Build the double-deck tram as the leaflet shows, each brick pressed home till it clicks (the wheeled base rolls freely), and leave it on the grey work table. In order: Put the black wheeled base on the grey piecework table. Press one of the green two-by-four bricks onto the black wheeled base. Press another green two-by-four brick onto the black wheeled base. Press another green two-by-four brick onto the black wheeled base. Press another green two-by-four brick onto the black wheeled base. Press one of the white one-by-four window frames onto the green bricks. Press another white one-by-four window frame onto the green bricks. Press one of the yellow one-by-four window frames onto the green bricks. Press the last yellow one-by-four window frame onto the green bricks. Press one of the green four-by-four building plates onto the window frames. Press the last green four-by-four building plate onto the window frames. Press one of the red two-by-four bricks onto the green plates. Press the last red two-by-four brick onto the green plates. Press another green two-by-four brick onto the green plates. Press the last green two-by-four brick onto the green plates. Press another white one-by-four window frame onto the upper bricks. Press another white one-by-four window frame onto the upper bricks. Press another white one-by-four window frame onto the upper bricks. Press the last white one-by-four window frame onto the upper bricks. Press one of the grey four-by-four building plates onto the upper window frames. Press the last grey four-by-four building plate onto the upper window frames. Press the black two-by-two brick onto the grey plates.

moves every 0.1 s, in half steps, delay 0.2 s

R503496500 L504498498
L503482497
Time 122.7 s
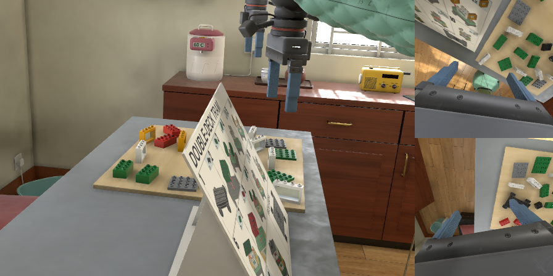C518 R539553626500600500516500401110e608517730 L540558483500600500484500599110e630522395

L501458498
L503440500
L504438501
R503498497 L504452498
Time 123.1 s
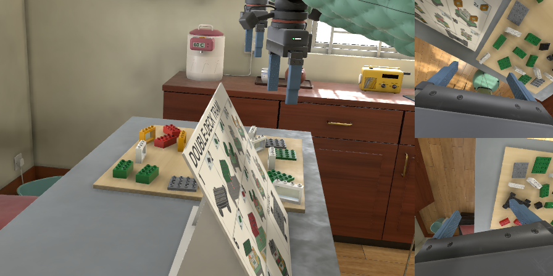C518 R539553626500600500516500401110e609517730 L540553483500600500484500599110e630521396

L501476498
hold
hold
L504498498
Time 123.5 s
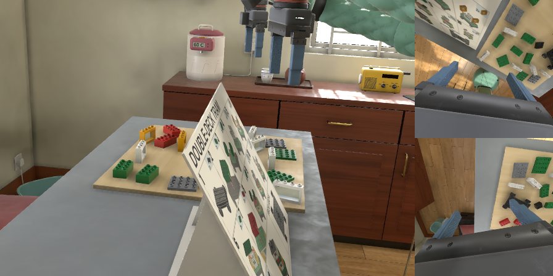C518 R539554626500600500516500401110e608517730 L540546483500600500484500599110e629517397

hold
hold
L507494498
hold
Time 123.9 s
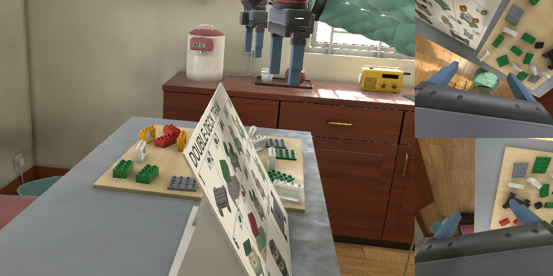C518 R539554625500600500516500401110e608517730 L540546483500600500484500599110e629517397

hold
hold
B501501500
B505507500
B512516500
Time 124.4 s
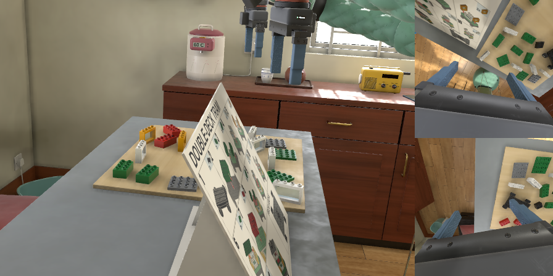C518 R539554625500600500516500401110e608517730 L541546483500600500484500599110e630517397

R501496493 B519526500
B524534500
B525535500
B524533500
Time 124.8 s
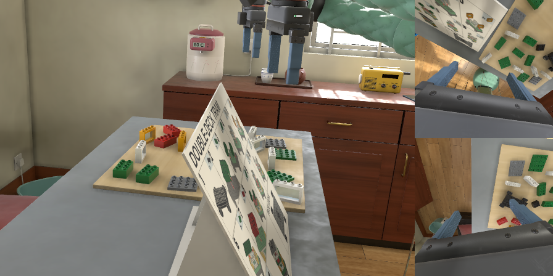C518 R536553620500600499516499401110e604517722 L538545477500600499484501599110e626517390

B520526501
B512516500
hold
hold
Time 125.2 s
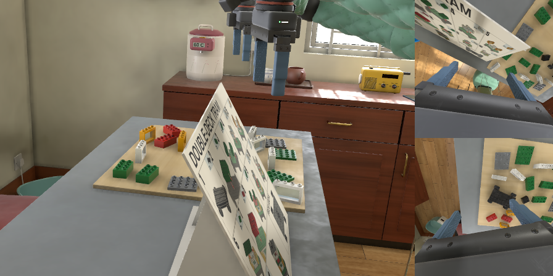C518 R527554603500600500516500401110e598517709 L529546460500600500484500599110e619517375

hold
hold
hold
hold
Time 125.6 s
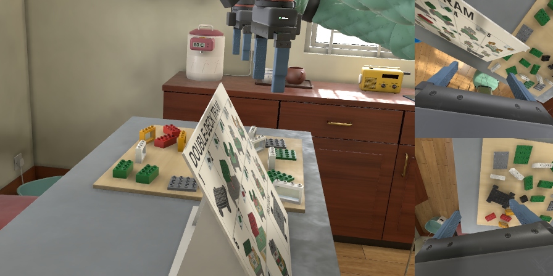C518 R528553603500600500516500401110e597517707 L530545460500600500484500599110e618517374

hold
hold
hold
hold
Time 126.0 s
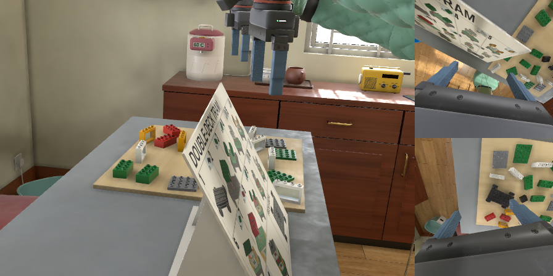C518 R527554602500600500516500401110e597517707 L529546459500600500484500599110e618517374

R496514489500514500500 L499490486503508505500
R491530480500530500467 L494482472507516511500
R489538475500546500500 L494476464509524518500
R492532478500556500500 L494478466510528519500
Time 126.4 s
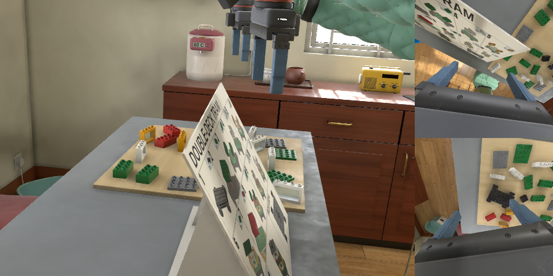C518 R527554602500600500513500401110e596517706 L529545459499600500486500599110e619517373

R492534481500562500500e477502481 L494476469512530520500
R491532482502562501500 L494476469512530520500
R490532481502560501500 L494476469511528522500
R491534480500560500500 L491476470511530522500
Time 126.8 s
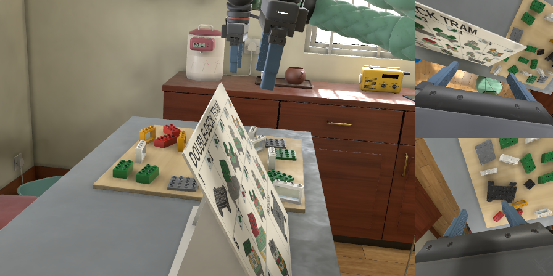C518 R524563598501600500475500403077e593518704 L527541452487599509506491599110e626520368

R490534481499562502500 L491476470511530522500
R490532481499560502500e477502478 L493476471512530520500
R490534481500562500500 L496472471513530521500
R490530481500560500500 L496474471512528520500e524518486
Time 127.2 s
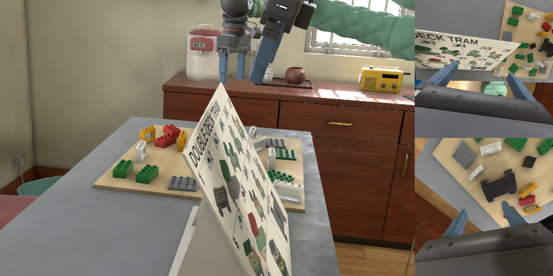C518 R522570594500600500436500423077e589519701 L524536446476595521528486595110e634524363

R491534482500560500500 L496476471509524518500e519514490
R491532482499562502500 L496476473507520514500e509510495
R491534482499562502500 L498484483504512508500
R490534484500560500500
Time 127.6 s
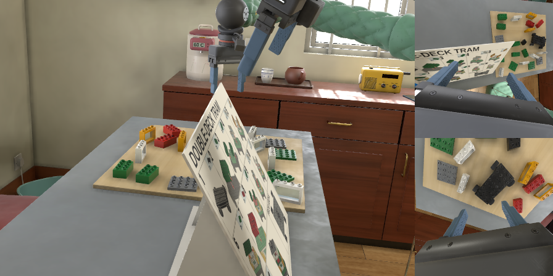C518 R519578590500600500409500458077e586520698 L523531440469589535549484586110e641527359

R490534484500560500500
R490534484500560500500e473510473
R490534484500560500500e475508474
R493536484502560501500e475510474
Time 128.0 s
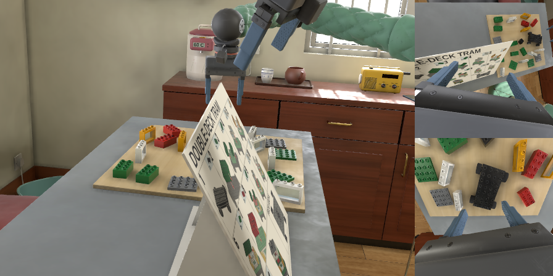C518 R516585586500600500400500502077e582522694 L522530437468587538554484583110e642528358

R494544485502544501500e475516474
R495546488499528502500e478518477
R495532493
R500516500500504500500
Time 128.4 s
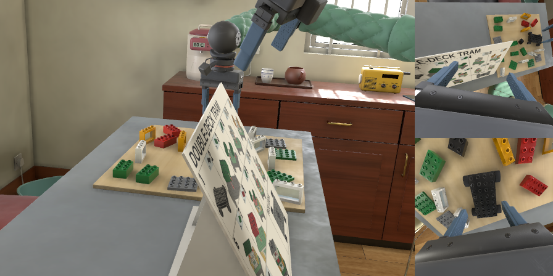C518 R514594583500600501408500540077e578523691 L522530437468587538554484583110e642528358

hold
L503496503
hold
hold
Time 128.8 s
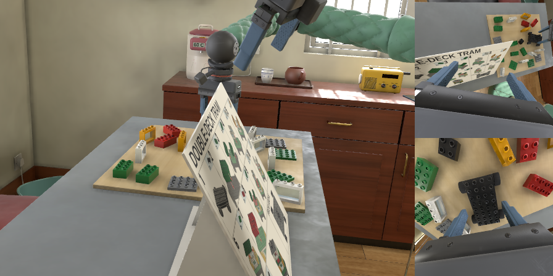C518 R513599582500600501411500545077e577525690 L522530437468587538554484583110e642528358

hold
hold
R502496501 L500496503
R503494503 L499496504
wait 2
R503498500
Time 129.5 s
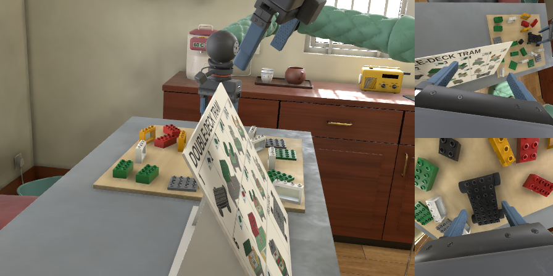C518 R513598582500600500411500545077e577525690 L522530438468587538554484583110e642528358

hold
hold
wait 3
R500512503
R497524503499500502500
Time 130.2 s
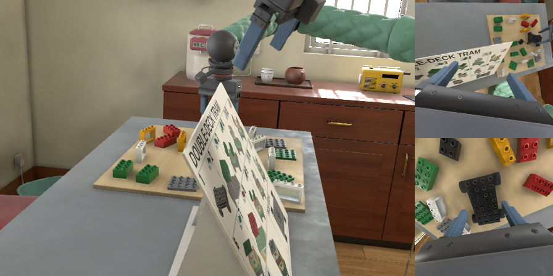C518 R514598582500600500411500545077e577525690 L522530438468587538554484583110e642528358

R497530503
R499526502
R502520501
R503514500
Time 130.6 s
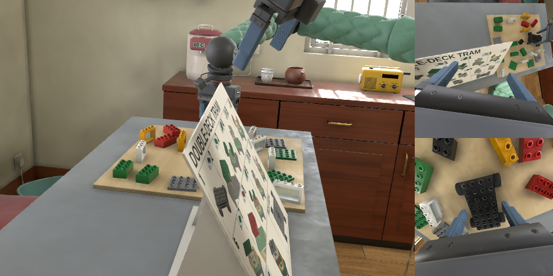C518 R513604582500600500411500545077e577527690 L522530438468587538554484583110e642528358

hold
hold
R502496501
R502498501500500500473
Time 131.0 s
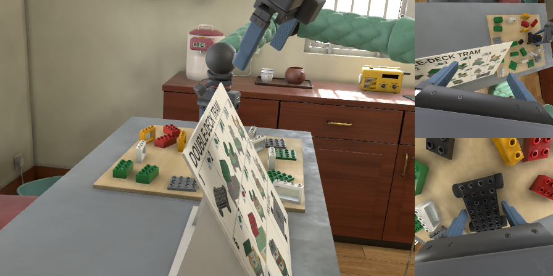C518 R513607582500600500411500545077e577529690 L522530438468587538554484583110e642528358

hold
hold
R502498501
hold
hold
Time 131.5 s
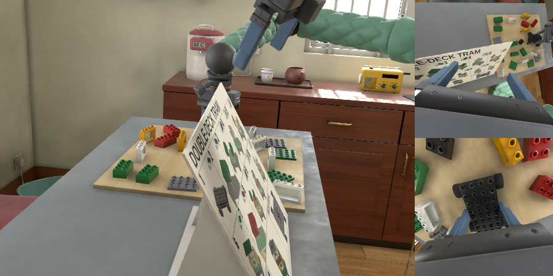C518 R513607582500600500411500545063e577529690 L522530438468587538554484583110e642528358

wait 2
R502472501
R501444496
R493418471e479468469
R484412440500498500500e460460444
R471430406500494500500 L503498500
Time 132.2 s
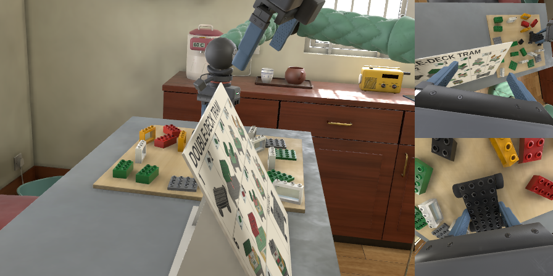C518 R513601582500600500411500545063e577527690 L522530438468587538554484583110e642528358

R465466386500490500500
R461490375500490500500
R459498373500490500500e431500376
R461500375499490502500e436500370
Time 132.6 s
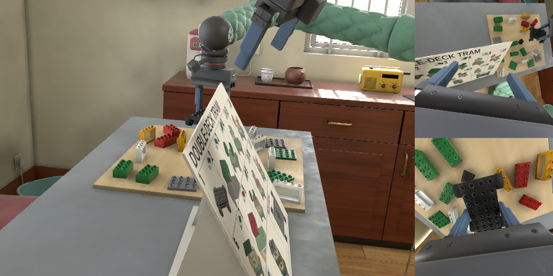C518 R507588564500600500409500541063e567520675 L522530438468587538554484583110e642528358

R462498373499490502500
R462498376499490502500
R460500372499490502500
R458502372499490502500
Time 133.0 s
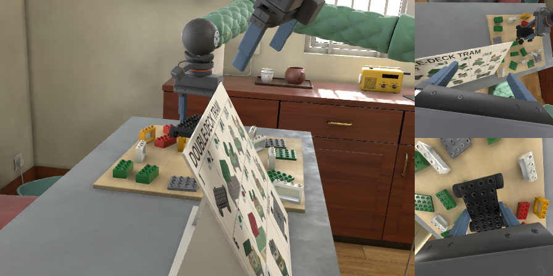C518 R498589538500600500406500535063e554519651 L522530438468587538554484583110e642528358

R459502373499492502500e470514354
R459500373499490502500
R461496375500490503500
R461498377500490503500
